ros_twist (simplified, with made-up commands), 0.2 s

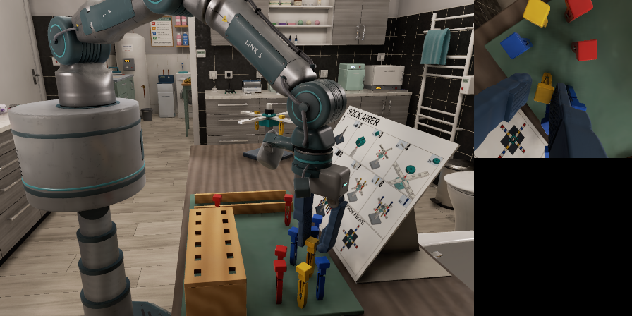R 334 -650 85, 0 0 -100, -37 93 0, 27. Base. Camera -20 -1060 413, 43 85 -31, 89 -46 -1

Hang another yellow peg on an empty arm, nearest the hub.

twist: {linear: {x: -0.002, y: 0.001, z: -0.033}, angular: {x: 0.00, y: 0.00, z: 0.00}}
gripper: {position: 0.027}
cmd_vel: {linear: {x: 0.000, y: 0.000}, angular: {z: 0.00}}
